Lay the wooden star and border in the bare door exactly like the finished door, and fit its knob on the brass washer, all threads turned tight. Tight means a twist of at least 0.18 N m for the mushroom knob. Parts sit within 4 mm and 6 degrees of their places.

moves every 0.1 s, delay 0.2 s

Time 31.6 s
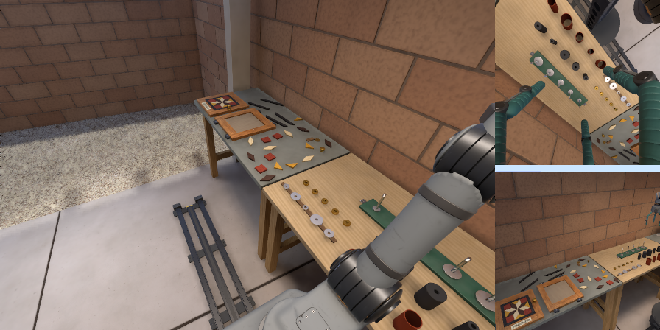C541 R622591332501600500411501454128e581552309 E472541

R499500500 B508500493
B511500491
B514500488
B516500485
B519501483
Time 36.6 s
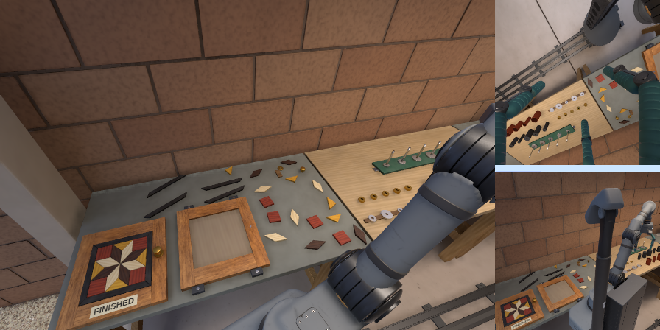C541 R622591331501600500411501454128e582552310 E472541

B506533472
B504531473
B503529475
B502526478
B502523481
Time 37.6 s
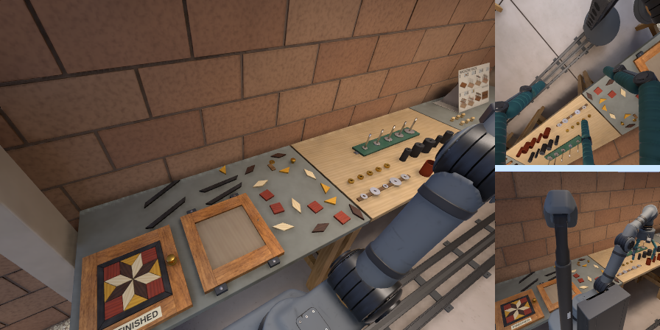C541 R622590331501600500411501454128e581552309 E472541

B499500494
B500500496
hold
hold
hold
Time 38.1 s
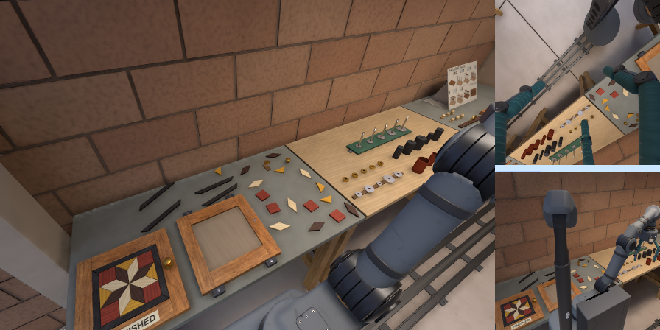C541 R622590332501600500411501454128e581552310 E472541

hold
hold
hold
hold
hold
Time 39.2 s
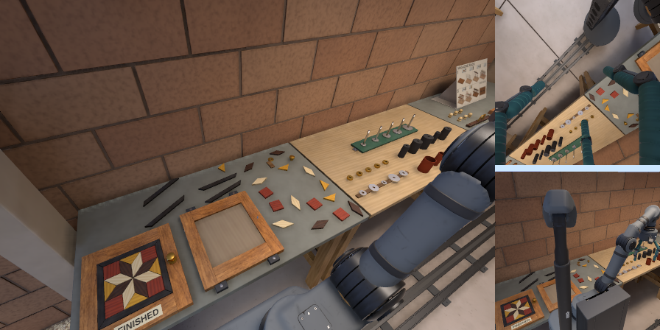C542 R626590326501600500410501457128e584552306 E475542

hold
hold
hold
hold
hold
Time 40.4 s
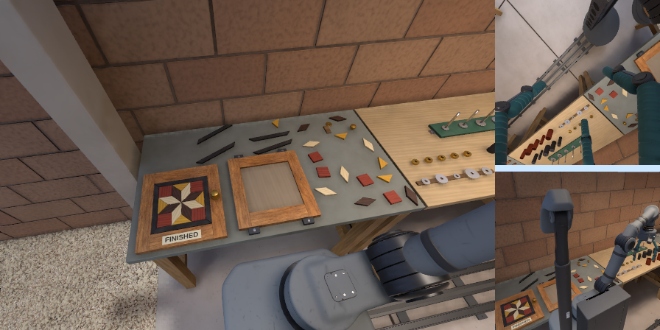C552 R646586292501600500401501483123e599547283 E490552

R459500528500501500460
R452500533499501500460
R448501535499500501460
R447502536500500501465
R447502535
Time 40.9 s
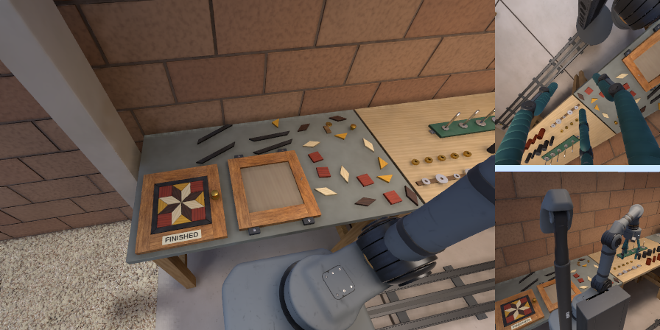C552 R626586305502600500401502484080e578542288 E490552

R446503536
R447505536
R447506536
R447507536500501501500
R447508535
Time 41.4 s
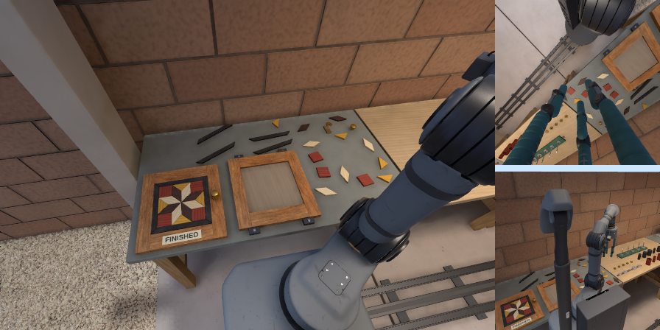C552 R598588324502600500401502484045e557542291 E490552

R447509535
R447510535
R448511535
R448512535
R448513535
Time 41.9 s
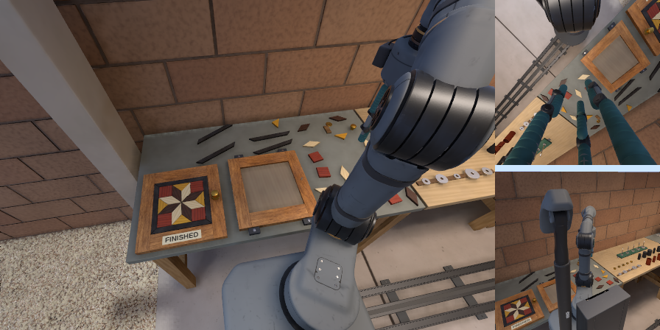C552 R569593343501600499401501485045e545542296 E490552

R448515535500501501500
R449517535
R450518535
R450519535
R450521535
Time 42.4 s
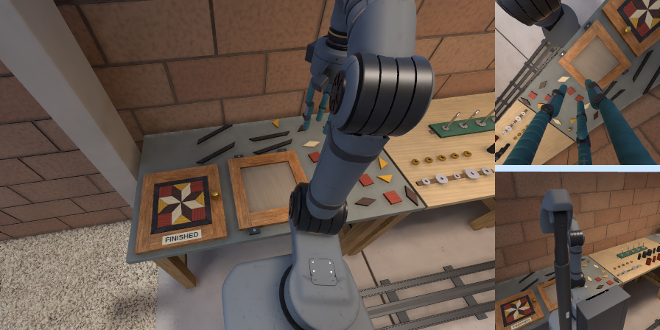C552 R542600362501600498401501485045e535541308 E490552

R451522534502501500500
R452524534
R452526534
R453528534
R454531533
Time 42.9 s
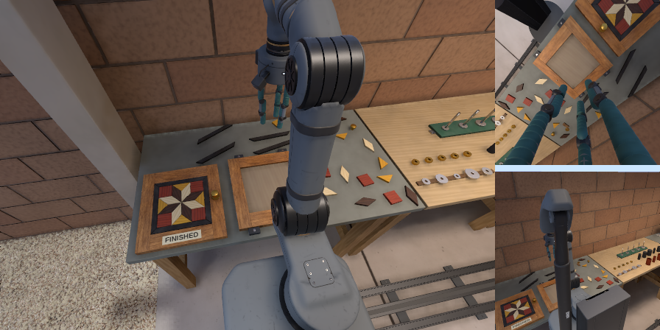C552 R515612380501600499401501486045e522544324 E490552

R455533532
R457535531
R459538531502501501500
R460541530
R463544528
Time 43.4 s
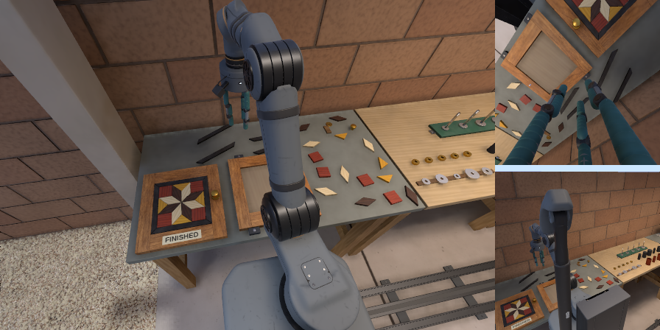C552 R492627395501600499401501486045e507554343 E490552

R466547526
R471551524
R475554521501500501500
R482551516
R488547512
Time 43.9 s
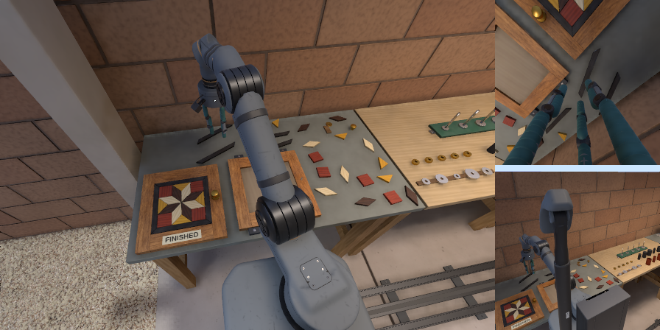C552 R469653410501600499401501487045e492575358 E490552

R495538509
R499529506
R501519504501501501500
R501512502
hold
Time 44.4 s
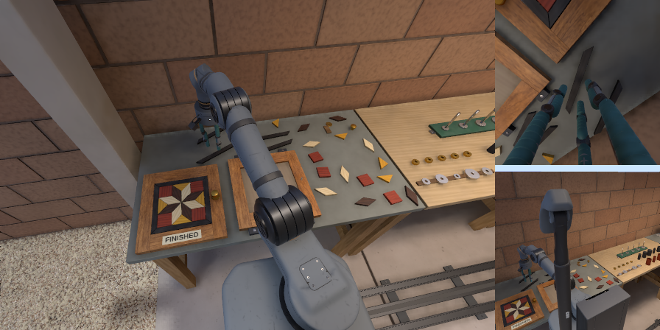C552 R463675415501600499401501487045e487591364 E490552

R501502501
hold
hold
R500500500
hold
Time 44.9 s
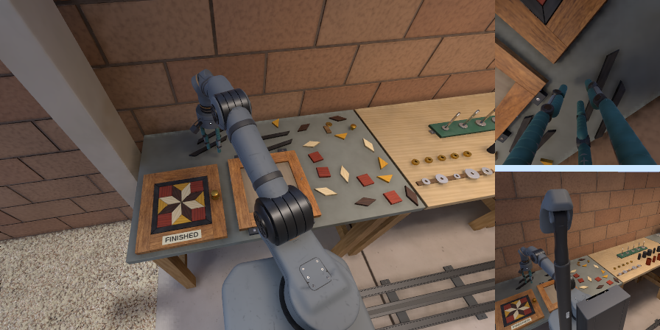C552 R463678416500600500401500488045e487592364 E490552

hold
R497500502500501500500
R493500503501503500500
R492500503501508501500
R493500503502513501500
R495500504502519501500
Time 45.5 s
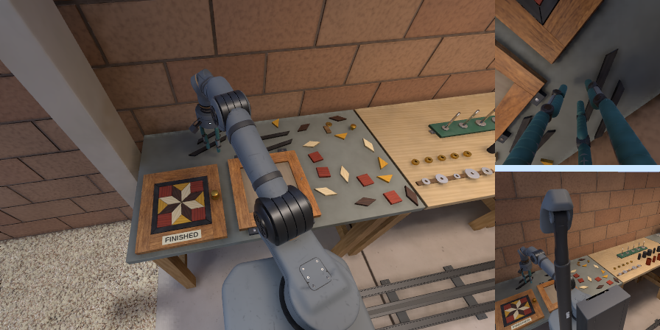C552 R462679416500600500400500490045e486593364 E490552

R493500504502523502500
R492500505503526503500
R490500505503527503500
R490501505503528504500
R490502505502528504500
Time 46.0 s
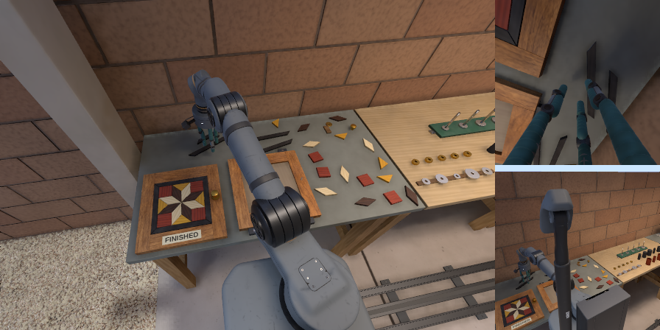C552 R458679418497600504404496526045e484593363 E490552

R493503505502526504500
R494503504502523503500
R495503503502518503500
R497503502501513502500
R499503501500508502500
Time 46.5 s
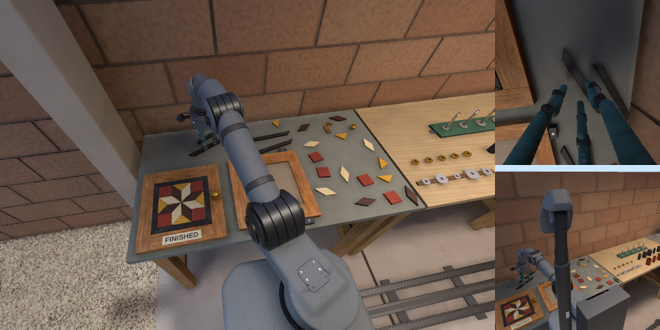C552 R453680421494599510428488568045e482593361 E490552

R500502501500505501500
hold
hold
hold
hold
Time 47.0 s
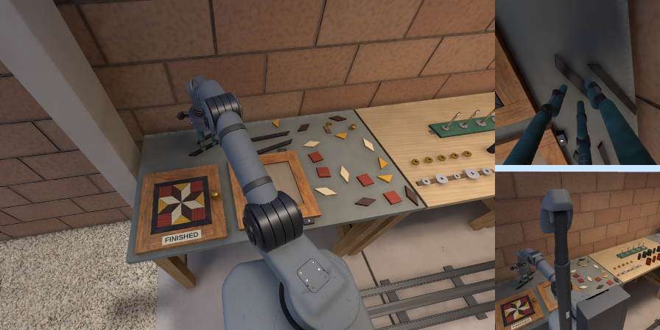C552 R452681421493599512439486578045e481593361 E490552

hold
R499506500501500500500
R499512501
R499515501501499500500
R499513502
R499510501
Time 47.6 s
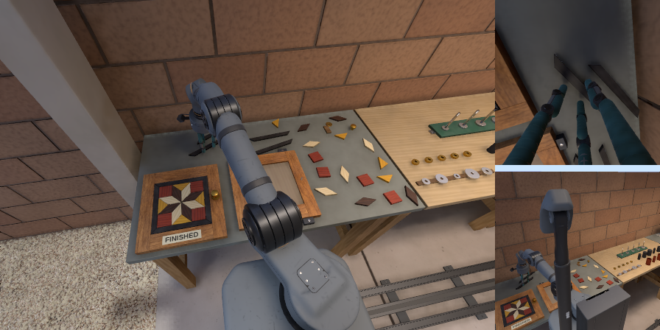C552 R452684422493599513439485578045e481594361 E490552

R499505501
R500503501
R500502500500500500481
hold
hold
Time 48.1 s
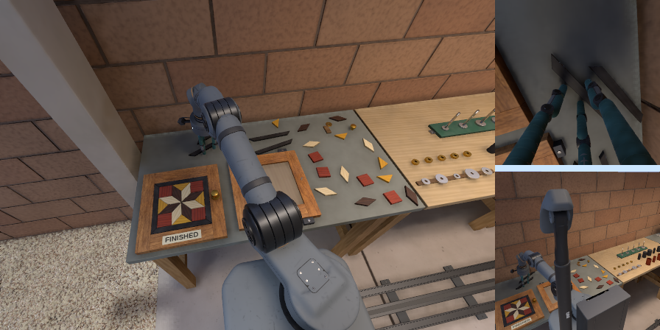C552 R452687423493599514439485577045e480596362 E490552

hold
hold
hold
R501501500500500500493
R501501500500500500504
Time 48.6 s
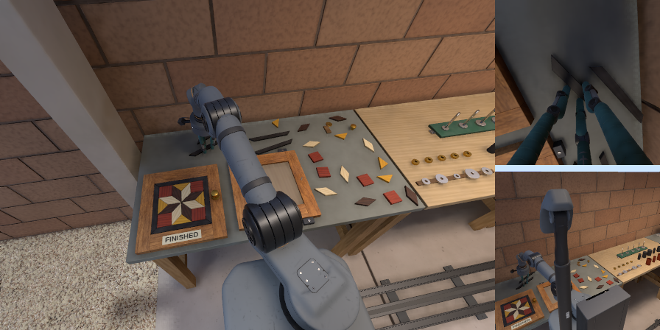C552 R452688422493599514438485577030e480597362 E490552

hold
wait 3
R500495500
R500488500e499495497
R502479497500497500500e500487496
R506474492499494499500
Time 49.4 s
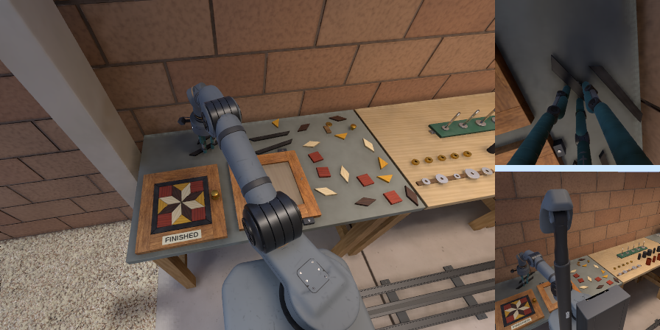C552 R452686422493599514439485577030e480596361 E490552

R515473481499489499500
R525476471498484499500
R532482461498480499500
R536488456498478499500
R538494453497478499500
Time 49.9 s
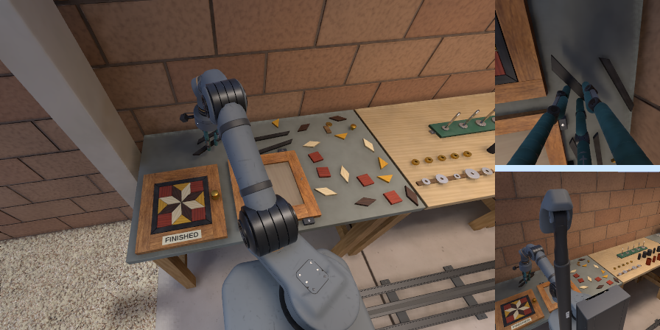C552 R460674413491599511424486564030e484580356 E490552

R538498453497478499500
R539500453497477500500
R539500453497477500500
R539500453498477500500
R538502454498478501500
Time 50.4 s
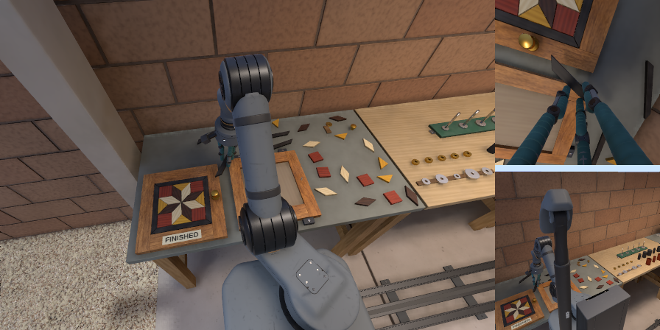C552 R480672387488599505405487527030e496560343 E490552

R535505458498480501500
R530509465498482501500
R522513474498486500500
R514515483499490500500
R507514490499493500500
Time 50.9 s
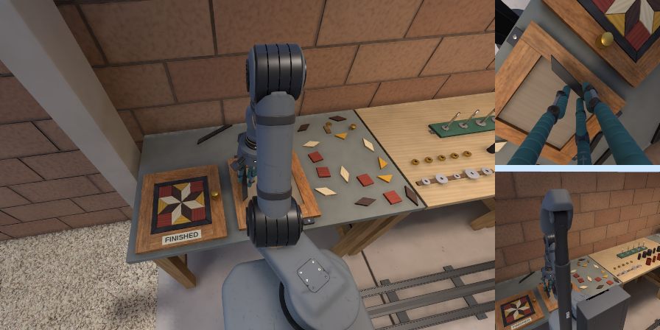C552 R498674366486599499401486492030e508552336 E490552

R504510496499495500500
hold
hold
hold
hold
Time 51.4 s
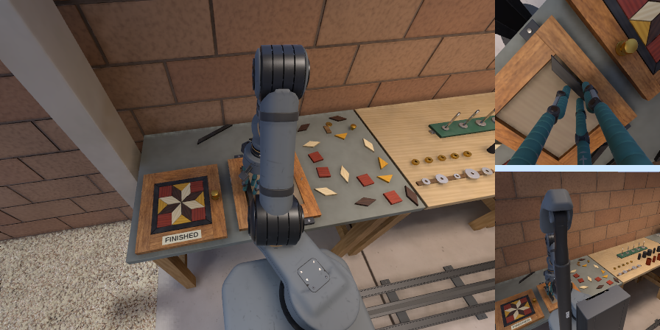C552 R501680362486599496403486482030e511554340 E490552

hold
R499502498501500497500
R497502497502500494500
R497502498
R498502499
R501505500
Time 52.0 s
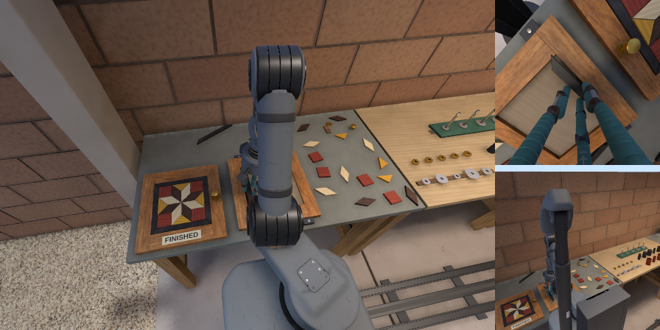C552 R500680361490599497402490482030e508554339 E490552

R501506501
R498505502
R496502504
R497503503502500500500
R499504501503500501500
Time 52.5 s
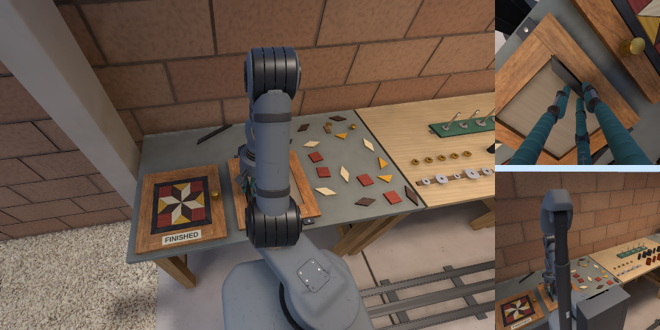C552 R500682362491600498402491482030e507555341 E490552

R500504500503500501500
R499504500502500500500
R499503500
hold
hold
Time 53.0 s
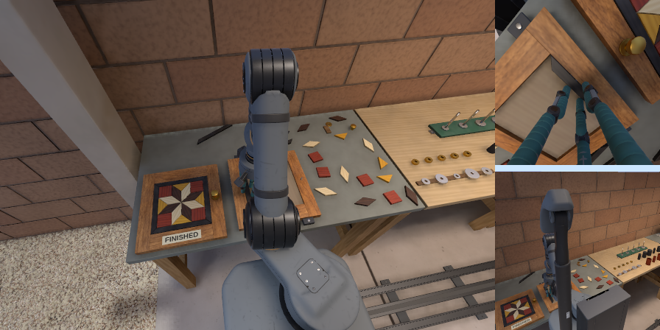C552 R499684362491600502402491481030e507556341 E490552

R500501500500500500510
R500500500500500500508
R499500500
hold
R500497500500500500492
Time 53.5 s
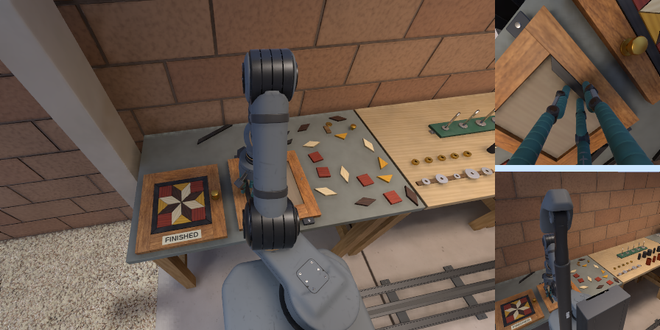C552 R499684362491600502402491481035e507556341 E490552

R500491500
R497487506500499500500
R492486516502496501500
R486489528505492502500
R481493538507489503500
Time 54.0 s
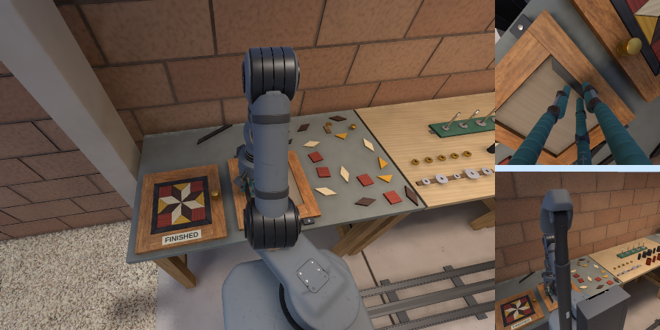C552 R499681363491600502402491481030e507554339 E490552

R477497547508487503500
R474500553510485503500
R472501556511484503500
R471500557512484502500
R471499557512485502500
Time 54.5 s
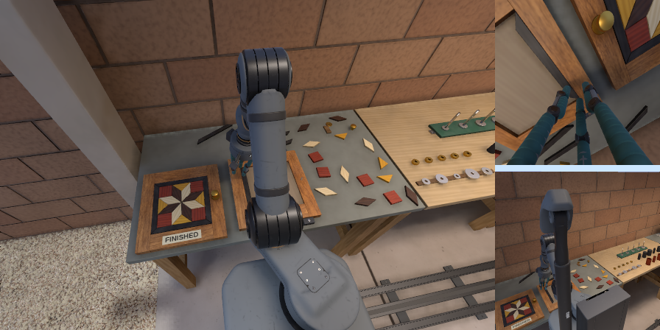C552 R488678384485598512409491460030e504557343 E490552

R472499557513485502500
R472500558513485501500
R472500557513485500500
R471499557514485500500
R471499558514485500500
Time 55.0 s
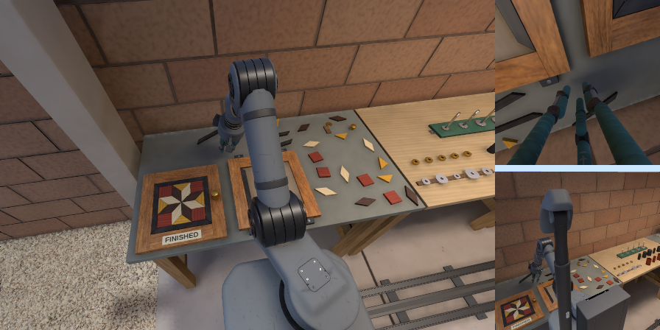C552 R473678414478594527424501435030e499568354 E490552

R473499555513486500500
R476500548512488500500
R480501540511490500500
R484502531509492499500
R490504522506495500500
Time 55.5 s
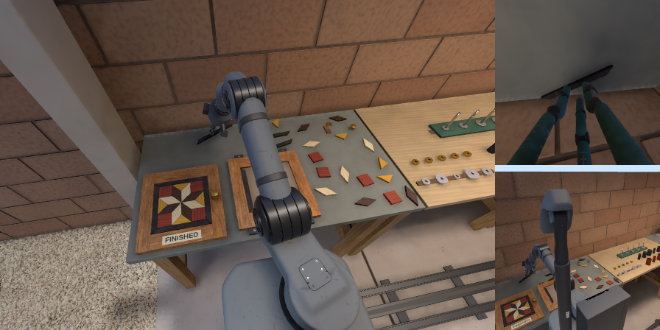C552 R459677443471587539444518419030e496585365 E490552

R494505512504497500500
R498504507503499500500
R499502502
hold
hold
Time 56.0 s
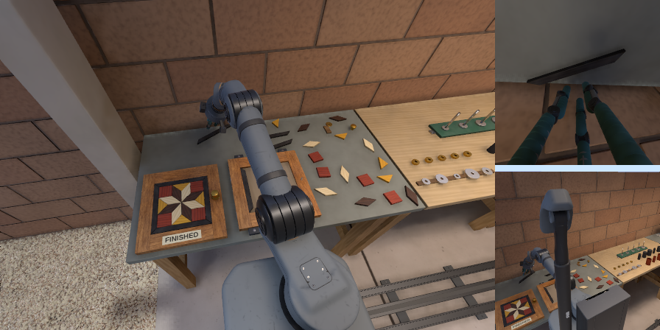C552 R454679453469584545452527417030e494595368 E490552

hold
hold
R496506500
R493512500
R493515500
R497513500
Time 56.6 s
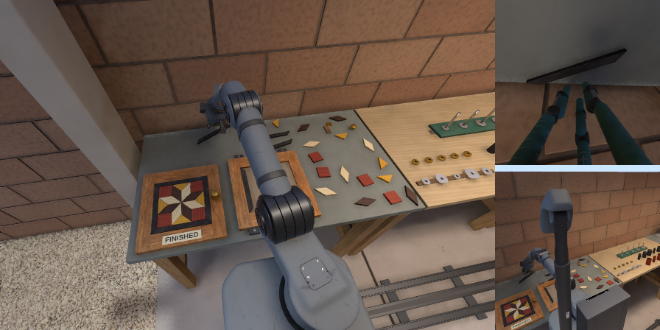C552 R454680453469583546451527417030e494596369 E490552

R500509499
R502506499
R503503497
R504501494
R507501489499499500500
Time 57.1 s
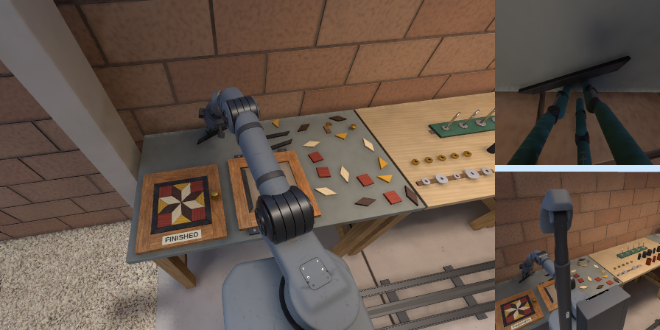C552 R452686453469583545452527417030e493600369 E490552

R510501485
R513501481e505478494
R515501478
R515500476
R517500476
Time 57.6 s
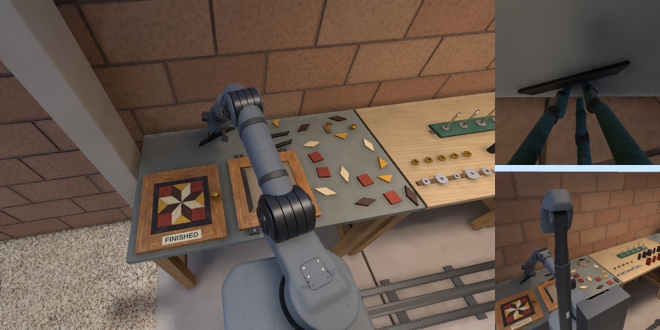C552 R456686447468583545452527416030e495592368 E490552

R518500477
R517501477
R516501478
R516501478500500500500
R513501479
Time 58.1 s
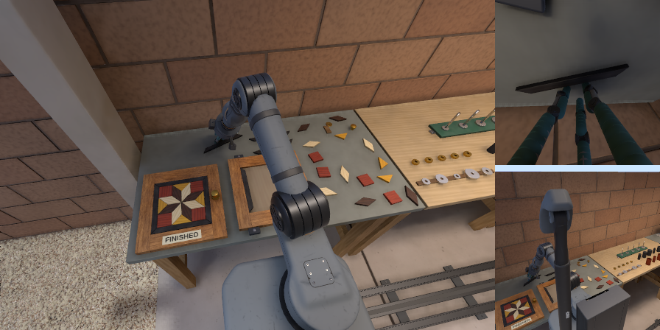C552 R465686435468583545452527416030e503581365 E490552

R510501480499500500500
R507501485
R505501490
R504501494
R501501497
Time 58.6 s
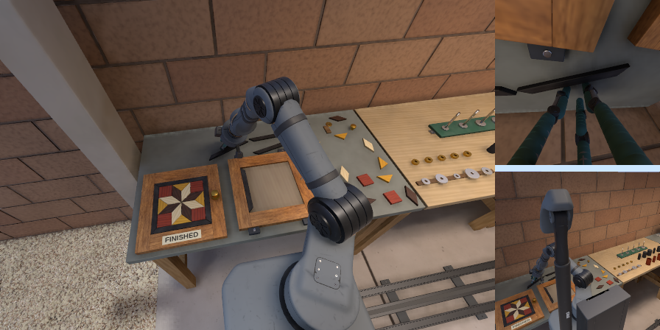C552 R471686426469583545452527417030e514581358 E490552

hold
hold
hold
hold
hold
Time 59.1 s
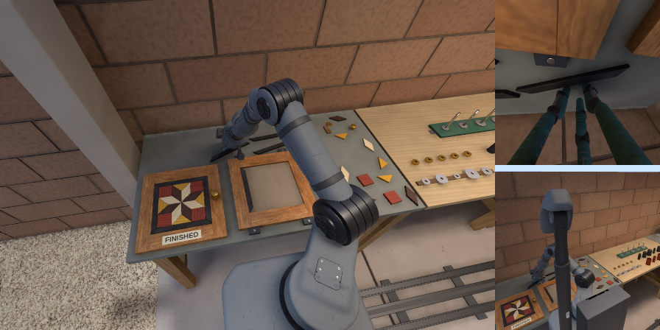C552 R473686423469584545452527417030e516581357 E490552

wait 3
Re503504498
Re504504498
Re504504498
Re504505497
Re505505497
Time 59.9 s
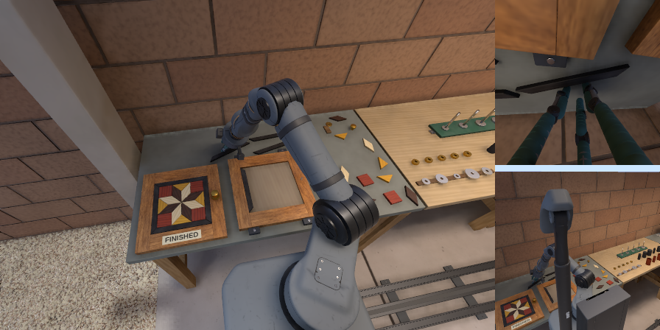C552 R473686423469584545452527417030e516581357 E490552

Re506506496
Re506507496
R499497500500500500515e507505495
R499492500e507499493
R501488501497500499500
R503487500493500495500
R505487499488500491500
R507492495482501486500
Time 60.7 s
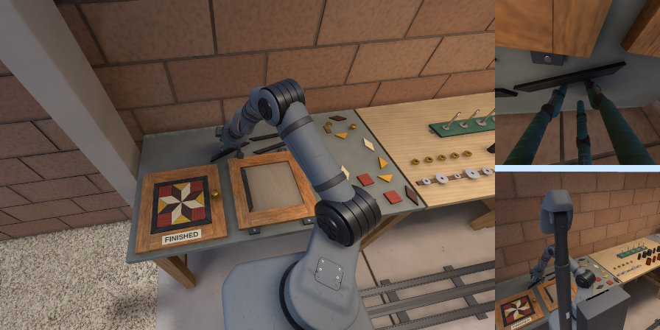C552 R472685423468584544452526416044e516581356 E490552

R507495493481501485500
R509497492482500486500
R510498493483500488500
R507499494486500490500
R504501495490500492500
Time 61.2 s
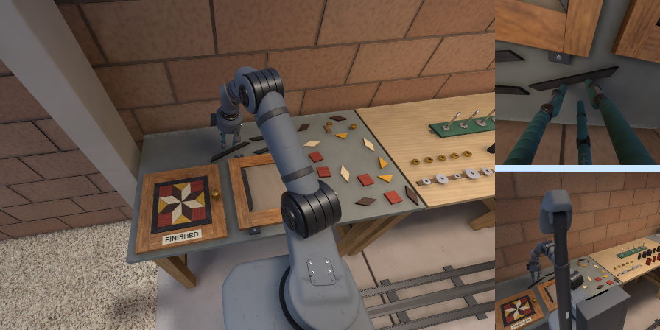C552 R475680420487598518456510411045e506577363 E490552

R502501496494500495500
R501501498497500498500
R501501499499500499500
R500500500
hold
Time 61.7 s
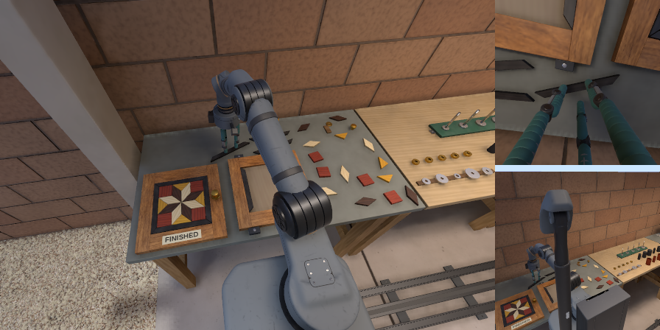C552 R477680418498600501456500410045e500587367 E490552

hold
hold
R502508499
R503514497
R502514498500501499500
R500510499
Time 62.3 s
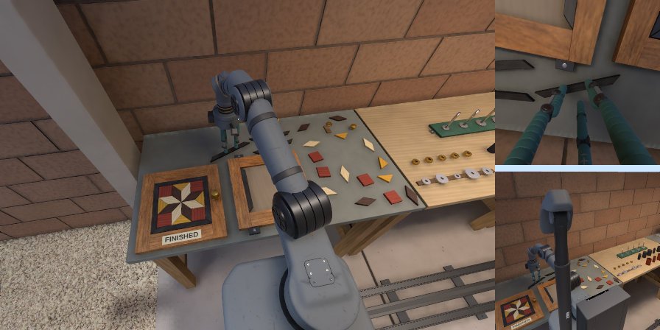C552 R478682418499600501456500410045e500587367 E490552

R499507500500500500500
R500504500
hold
R500501500
hold
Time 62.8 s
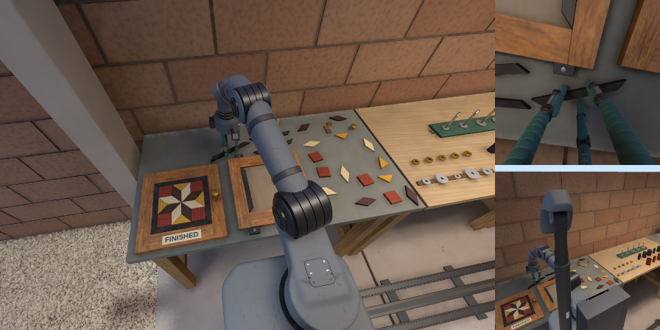C552 R478687417500600500456500410045e500590368 E490552

R500500500500500500480
R500500500
hold
hold
hold
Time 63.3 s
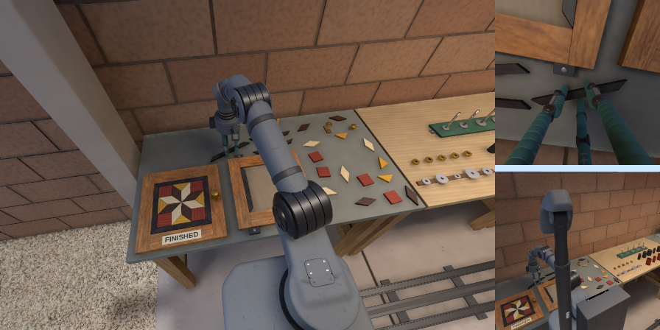C552 R478687417500600500456500410036e500590368 E490552

hold
hold
R500500500500500500493
R500500500500500500504
hold
hold
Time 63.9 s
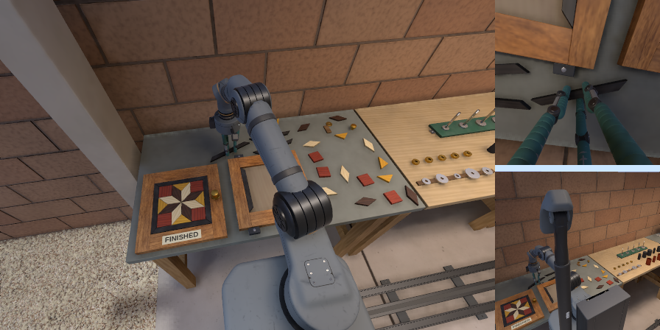C552 R478687417500600500456500410030e500590368 E490552

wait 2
R500494500
R501487499
R504480493500501500500
R509477486500503500500
R518481474500505499500
R526487463499506499500
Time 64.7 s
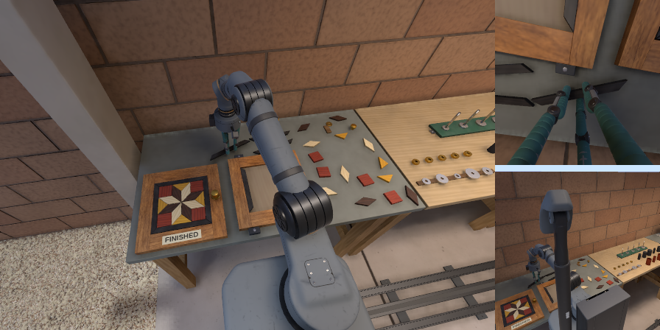C552 R479682416499600501455500410030e501585366 E490552

R532493455499507499500
R535498450499508499500
R536500447499508499500
R536500446498509499500
R536499446498509498500e523478476
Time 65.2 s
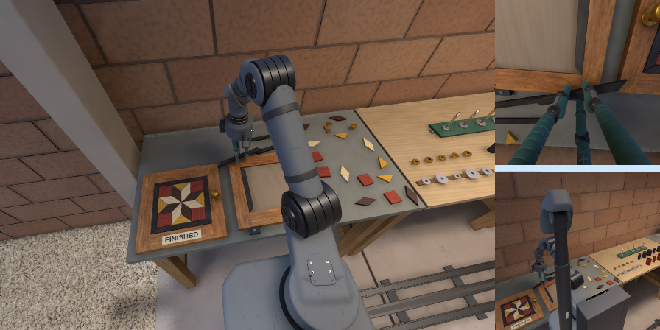C552 R492676396500600502445502416030e510565354 E490552

R536500447498508498500
R536500447499508499500
R535500448499508499500
R531500453499507498500e521489476
R528501459498507498500e524495478
